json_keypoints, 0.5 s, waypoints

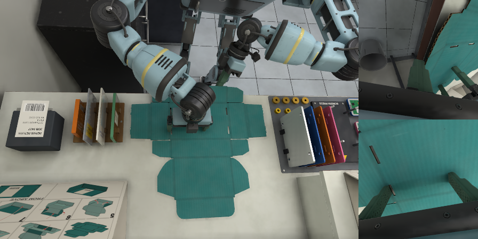R 595 -100 16, 5 1 -100, -14 99 0, 110. L 418 6 24, 51 -21 -83, 86 11 50, 0. Base. Camera 815 -180 724, -33 7 -94, -9 99 10
{"right": {"points": [588.7, -100.9, 136.3, 603.8, -164.5, 16.5, 586.0, -35.7, 16.4]}, "left": {"points": [356.4, 31.7, 124.0, 426.5, 7.4, 29.2, 409.3, 5.2, 19.2]}, "base": [0.0, 0.0, 0.000]}

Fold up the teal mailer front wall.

{"right": {"points": [587.8, -101.5, 128.5, 601.8, -166.3, 9.2, 583.1, -37.6, 8.0]}, "left": {"points": [429.6, 40.3, 164.9, 482.4, 13.3, 60.1, 463.6, 10.8, 53.2]}, "base": [0.0, 0.2, 0.000]}
